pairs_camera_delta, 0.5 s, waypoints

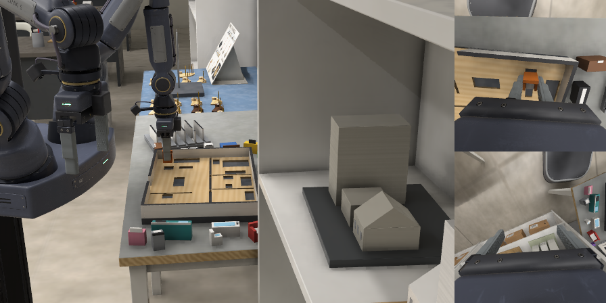R -244 6 1121, 2 94 33, 25 -32 91, 110. L -179 9 1921, 2 94 34, -2 -34 94, 27. Base. Camera 709, -2 -94 -33

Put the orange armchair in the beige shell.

R: position x=+0 y=+0 z=+1 | L: position x=+1 y=+5 z=+3 grip=-27 | base forward=+0 left=+0 turn_left=+0.0
